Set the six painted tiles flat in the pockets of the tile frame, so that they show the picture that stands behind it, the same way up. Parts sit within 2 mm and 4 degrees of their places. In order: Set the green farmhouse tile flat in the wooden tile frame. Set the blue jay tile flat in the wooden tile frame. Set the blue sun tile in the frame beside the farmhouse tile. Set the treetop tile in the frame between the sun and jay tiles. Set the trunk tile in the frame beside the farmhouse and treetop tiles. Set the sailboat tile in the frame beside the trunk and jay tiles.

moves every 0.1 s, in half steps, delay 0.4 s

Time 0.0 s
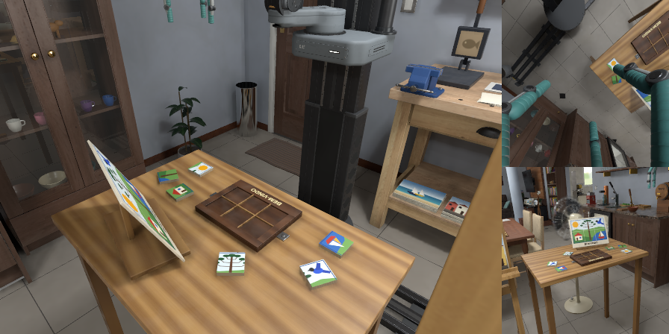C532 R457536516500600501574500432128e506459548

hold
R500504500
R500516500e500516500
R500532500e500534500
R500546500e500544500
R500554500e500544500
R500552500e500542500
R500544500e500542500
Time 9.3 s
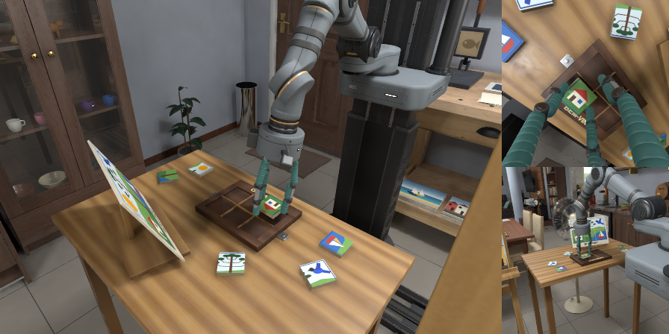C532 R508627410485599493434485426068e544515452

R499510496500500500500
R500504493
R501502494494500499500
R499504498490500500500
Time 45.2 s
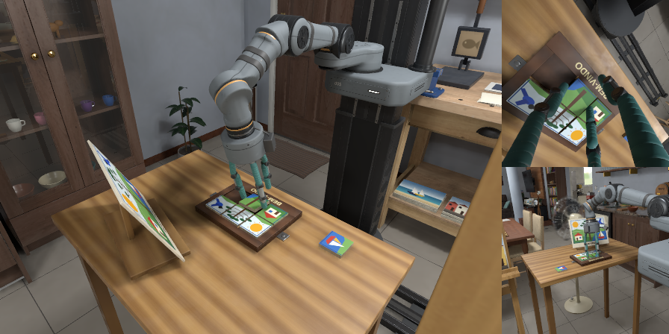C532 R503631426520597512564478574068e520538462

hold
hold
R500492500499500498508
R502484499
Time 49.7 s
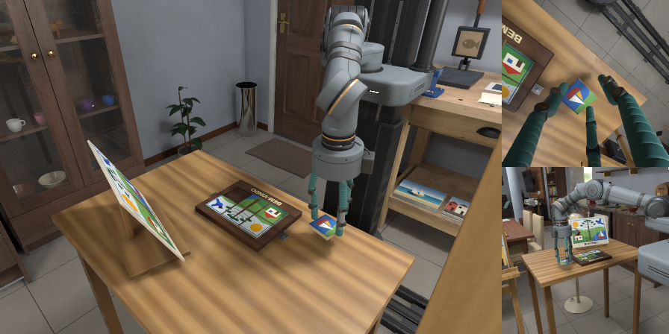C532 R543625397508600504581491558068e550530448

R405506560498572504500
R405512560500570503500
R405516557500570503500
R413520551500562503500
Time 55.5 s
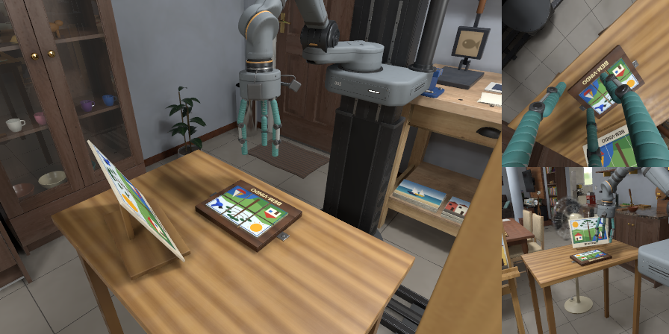C532 R505605443503599489574491434077e529501494

done
